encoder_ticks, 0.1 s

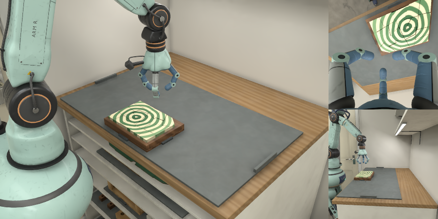R joints 12 6 122 1 46 -54, 370 -79 1065, 2 -1 -100, 76 65 1, 46, tips 0 -31 132, 26 15 133, -27 15 133. Torso joints 313. Base. Camera -273 -810 1592, 57 63 -52, 73 -68 -3
2185,2114,3439,2062,2575,1438,46,0,-31,132,26,15,133,-27,15,133,313,0,0,2048

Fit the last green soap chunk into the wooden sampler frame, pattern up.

2187,2075,3427,2060,2632,1438,46,0,-30,132,27,15,133,-28,15,133,313,0,0,2048
